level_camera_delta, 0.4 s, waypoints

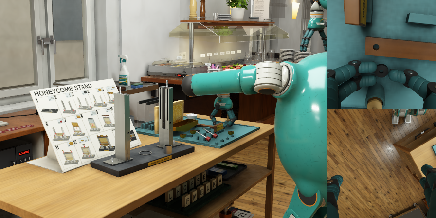R 740 104 2078, 1 100 0, -91 1 -42, 126, tips 0 -75 146, 12 74 147, -12 74 147. L 283 471 1959, 0 100 1, -84 0 54, 17, tips 0 19 129, 12 -15 130, -12 -15 131. Base. Camera 480, 0 19 98, 100 0 0

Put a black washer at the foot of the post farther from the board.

L500500500500500500483t500498500i500503499m500503499 B500500500
